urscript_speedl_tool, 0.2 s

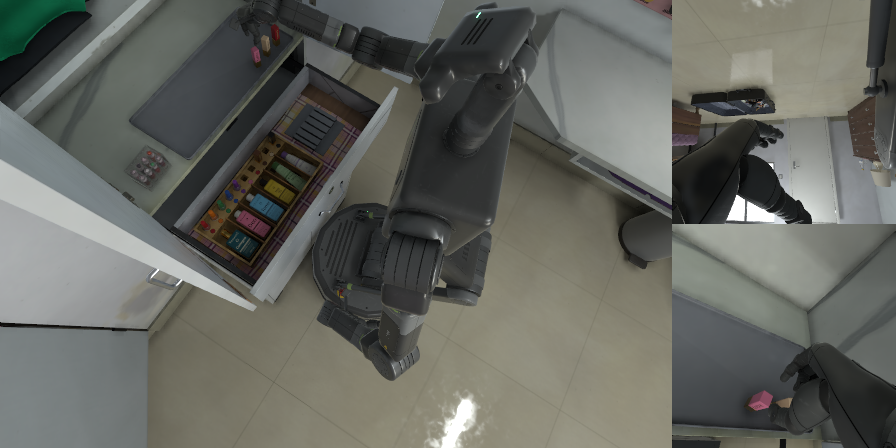R -203 964 919, 0 100 0, -63 0 77, 19, tips 15 23 124, 15 72 126, 6 43 74, -10 40 66, -21 39 60. L 279 1199 8, 94 -34 -7, -24 -80 55, 96, tips 15 12 123, 21 -106 124, 4 -106 125, -13 -107 122, -28 -104 102. Base. Camera 1815, 7 95 29, 100 -7 0

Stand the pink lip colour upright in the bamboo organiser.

speedl(in_tool([-0.015, 0.005, 0.088, 0.00, 0.00, 0.00]), a=5) # right
rq_move(203) # right
set_thumb([0.000, 0.000, 0.000]) # right
set_index([0.000, 0.000, 0.000]) # right
set_middle([0.000, 0.000, 0.000]) # right
set_ring([0.000, 0.000, 0.000]) # right
set_little([0.000, 0.000, 0.000]) # right
speedl(in_tool([0.000, 0.000, 0.000, 0.00, 0.00, 0.00]), a=5) # left
rq_move(0) # left
set_thumb([0.000, 0.000, 0.000]) # left
set_index([0.000, 0.000, 0.000]) # left
set_middle([0.000, 0.000, 0.000]) # left
set_ring([0.000, 0.000, 0.000]) # left
set_little([0.000, 0.000, 0.000]) # left
set_base([0.000, 0.000, 0.00])
